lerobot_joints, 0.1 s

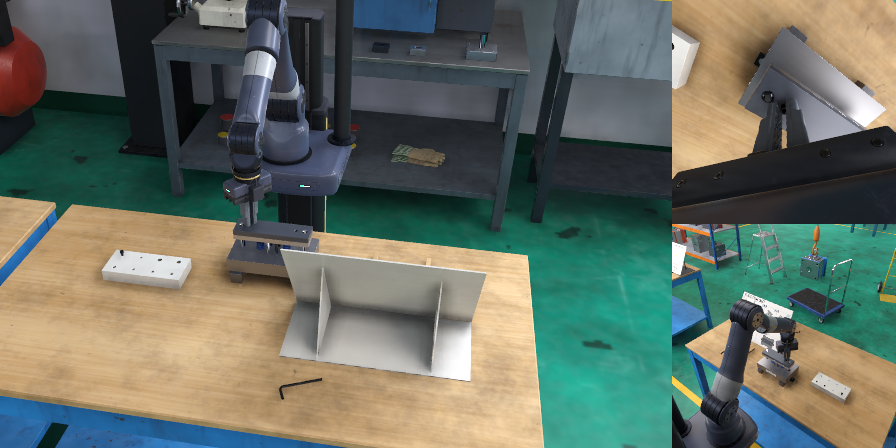R joints -3 36 85 0 59 131, 521 25 966, 0 0 -100, -79 61 0, 8. Torso joints 523. Base. Camera 1956 489 1969, -82 -14 -56, -18 98 2
{"j1.pos": -3.0, "j2.pos": 36.1, "j3.pos": 85.4, "j4.pos": 0.0, "j5.pos": 58.6, "j6.pos": 130.7, "grip.pos": 8, "t1.pos": 523.0, "forward.pos": 0.0, "left.pos": 0.0, "turn_left.pos": 0.0}

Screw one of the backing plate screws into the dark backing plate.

{"j1.pos": -3.2, "j2.pos": 36.2, "j3.pos": 85.3, "j4.pos": 0.0, "j5.pos": 58.6, "j6.pos": 159.0, "grip.pos": 0, "t1.pos": 522.9, "forward.pos": 0.1, "left.pos": 0.0, "turn_left.pos": 0.0}
